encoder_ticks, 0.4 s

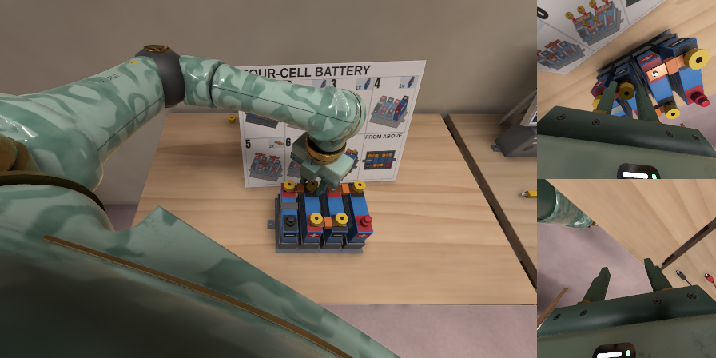R joints 61 68 -64 116 -139 110 103, 402 -341 187, 1 0 -100, 100 -7 1, 60. L joints 73 29 -86 110 105 -109 104, 395 90 145, 0 0 -100, -18 -98 0, 34. Torso joints 386. Base. Camera 109 35 608, 45 27 -85, 52 -86 0
2748,2825,1322,3363,468,3296,3224,60,2884,2381,1066,3298,3246,806,3237,34,386,0,0,2048

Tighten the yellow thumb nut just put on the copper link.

2747,2825,1322,3364,468,3296,3224,60,2906,2381,1041,3297,3246,831,3452,0,386,0,0,2048
